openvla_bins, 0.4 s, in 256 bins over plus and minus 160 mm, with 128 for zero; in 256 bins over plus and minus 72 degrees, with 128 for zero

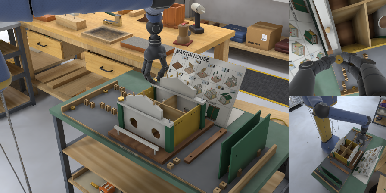R 53 -88 1747, 3 88 48, -88 25 -41, 14, tips 0 -18 175, 15 18 177, -15 19 178. Base. Camera 968, -3 -87 -49

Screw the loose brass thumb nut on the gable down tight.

127 129 126 130 173 154 30 128 118 132 128 136 130 128 139 131 128 128 128
